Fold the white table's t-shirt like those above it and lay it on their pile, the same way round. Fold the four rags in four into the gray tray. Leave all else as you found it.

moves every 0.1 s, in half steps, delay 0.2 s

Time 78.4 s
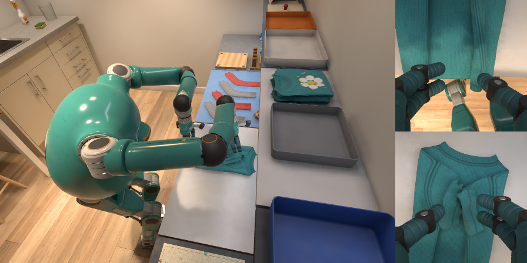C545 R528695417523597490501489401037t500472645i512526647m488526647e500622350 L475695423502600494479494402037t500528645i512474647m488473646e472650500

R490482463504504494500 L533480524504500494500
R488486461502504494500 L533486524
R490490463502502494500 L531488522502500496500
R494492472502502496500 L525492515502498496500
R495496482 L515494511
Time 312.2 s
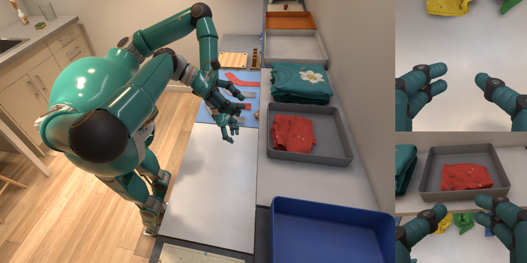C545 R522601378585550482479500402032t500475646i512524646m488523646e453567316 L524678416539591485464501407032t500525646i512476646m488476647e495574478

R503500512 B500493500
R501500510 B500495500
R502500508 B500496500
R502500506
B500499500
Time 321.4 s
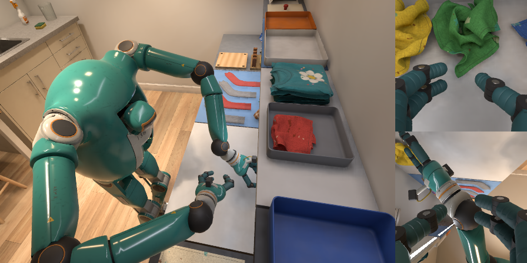C545 R505664356524553581403514520032t500475646i512524646m488523646e423617280 L550705376568570479466505406032t500525646i512476646m488476647e495615444

L519520491510500499500
L520518493508500498500
L518520495504500498500
L516518497502500498500
L512516497
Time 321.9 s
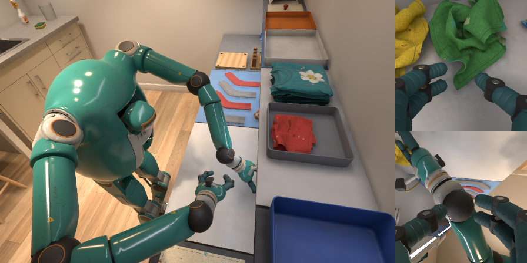C545 R505664356524553581403514520032t500475646i512524646m488523646e423617280 L555710374570570485467513407032t500525646i512476646m488476647e491621437

L510514499
L506510498
L504506500
hold
hold
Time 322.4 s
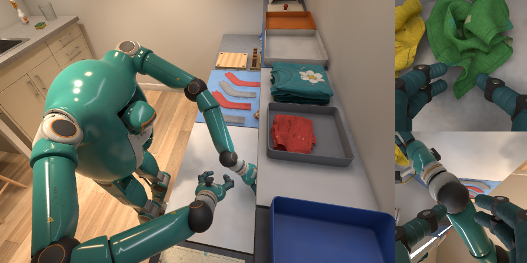C545 R505664356524553581403514520032t500475646i512524646m488523646e423617280 L558714373570570485467514407032t500525646i512476646m488476647e488627434

hold
Lt500495500i500504500m500505500
hold
Lt500495500i500504500m500505500
Lt500495500i500504500m500505500
Lt500495500i500504500m500505500
Lt500495500i500504500m500505500
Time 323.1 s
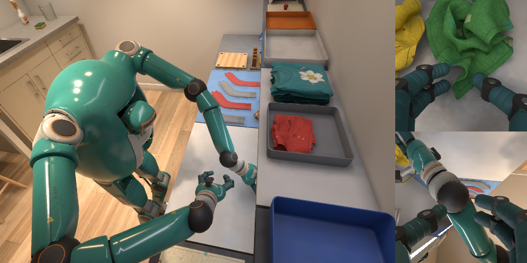C545 R505664356524553581403514520032t500475646i512524646m488523646e423617280 L558714373570570485467514407024t500521646i512479646m488480647e487628434

Lt500495500i500504500m500505500
Lt500495500i500504500m500505500
Lt500495500i500504500m500505500
Lt500495500i500504500m500505500
Lt500495500i500504500m500505500
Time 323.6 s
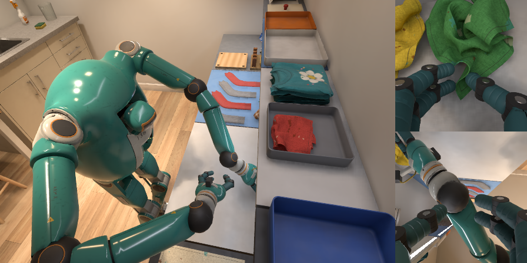C545 R505664356524553581403514520032t500475646i512524646m488523646e423617280 L558714373570570485467514407010t500513646i512485646m488487647e487628434

Lt500495500i500504500m500506500
Lt500495500i500504500m500506500
Lt500495500i500505500m500506500
Lt500495499i500505500m500507499
Lt500495499i500505500
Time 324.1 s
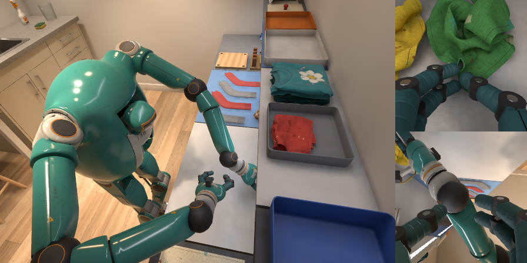C545 R505664356524553581403514520032t500475646i512524646m488523646e423617280 L558714373570570485467514407000t500507646i512490646m488493647e487628434

Lt500497499i500505500m500504498
Li500505500
Lt500491496i500504498m500509496
Lt500480489i500512493m500518492
Lt500471481i500519488m500526486
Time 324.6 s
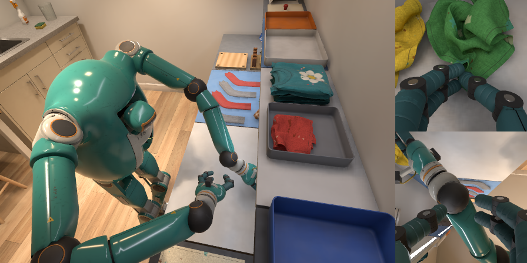C545 R505664356524553581403514520032t500475646i512524646m488523646e423617280 L558713373570570486467514407000t500506647i512496647m488493648e488627434

Lt500469478i500520487m500528484
Lt500472480i500519488
Li500519489m500524486
Lt500474482
hold
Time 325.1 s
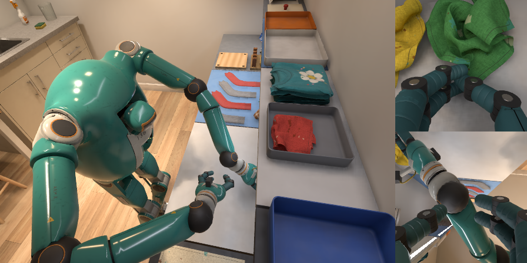C545 R505664356524553581403514520032t500475646i512524646m488523646e423617280 L558714373570570486467514407000t500500644i512500644m488498646e488628434

hold
Lt500478484i500515491m500520488
Lt500495494i500500497m500504495
Lt500515500i500484501m500486499
L500500500t500523502i500482502m500480501
Lt500525503i500482503m500477502
hold
Lt500504500m500495500
hold
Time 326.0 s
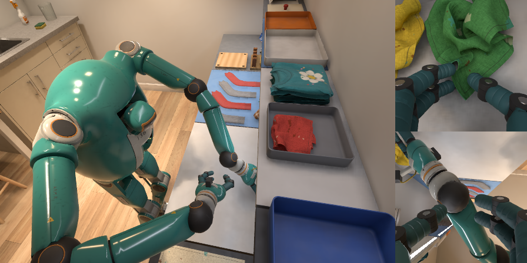C545 R505664356524553581403514520032t500475646i512524646m488523646e423617280 L557714373570570485467514407020t500520645i512483646m488482646e488628434

hold
Lm500501500
hold
L500498500
hold
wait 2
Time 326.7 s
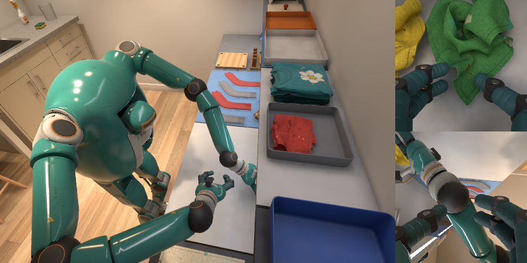C545 R505664356524553581403514520032t500475646i512524646m488523646e423617280 L558713373570570485467514407030t500524645i512478647m488477646e488627434

hold
L498498502500504502500
L498494504498508502500
L498490506498512504500
L496490508498516504500
L495486510496520506500e524464533
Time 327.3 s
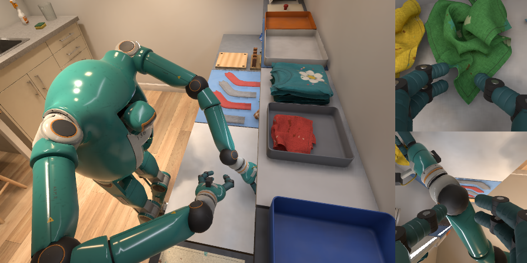C545 R505663356524553582403514520032t500475646i512524646m488523646e423617280 L557713374569570482463513408030t500524645i512478647m488477646e489626436

L493484512496524506500
L493482512496524506500
L493484512496524506500
L495484512496524508500
L495484510496522508500
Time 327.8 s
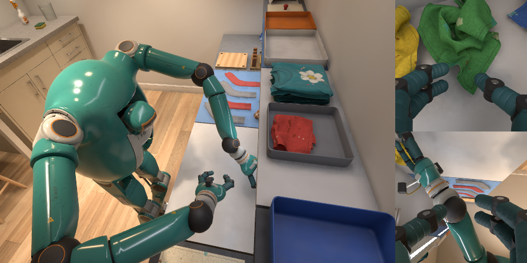C545 R505664356524553581403514520032t500475646i512524646m488523646e423617280 L555709376560573467445508417030t500524645i512478647m488477646e495617445

L495484510496522506500
L495488510496520504500
L496490508496514504500
L498494504498510504500
hold
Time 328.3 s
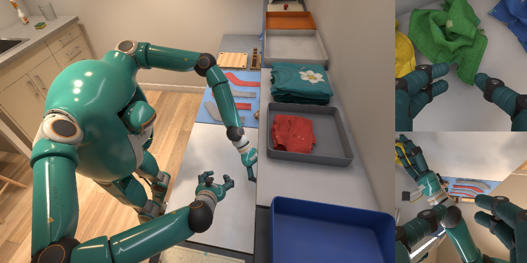C545 R505664356524553581403514520032t500475646i512524646m488523646e423617280 L554705378548574453429501429030t500524645i512478647m488477646e498611454

L500500500
hold
hold
hold
L500504498502496498500
L498510494502492498500
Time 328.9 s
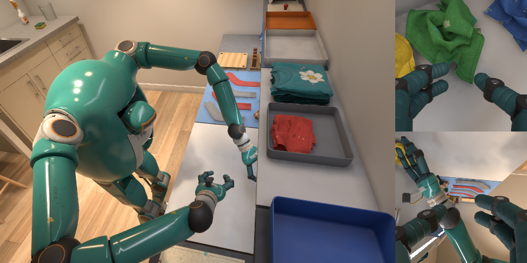C545 R505664356524553581403514520032t500475646i512524646m488523646e423617280 L554704379546574451427500431030t500524645i512478647m488477646e498610454

L499516490504488496500
L503520488504484494500
L505524484506480492500
L509524484507478490500
L511520483504482492500
